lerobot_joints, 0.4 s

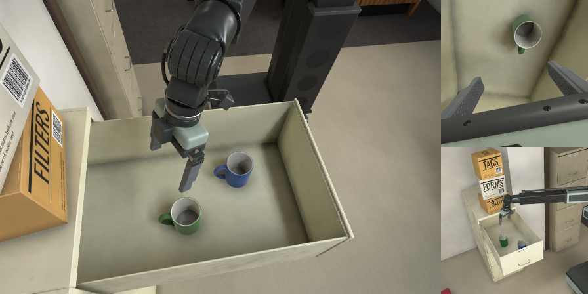R joints -62 342 -10 -76 37, 518 796 269, 25 13 -96, -44 90 0, 110. Torso joints 768. Camera 483 1082 791, -13 -51 -85, -98 17 5
{"j1.pos": -62.2, "j2.pos": 342.1, "j3.pos": -9.7, "j4.pos": -76.4, "j5.pos": 37.0, "grip.pos": 100, "t1.pos": 767.6}

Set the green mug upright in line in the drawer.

{"j1.pos": -64.1, "j2.pos": 372.3, "j3.pos": -11.0, "j4.pos": -74.3, "j5.pos": 36.1, "grip.pos": 100, "t1.pos": 767.6}
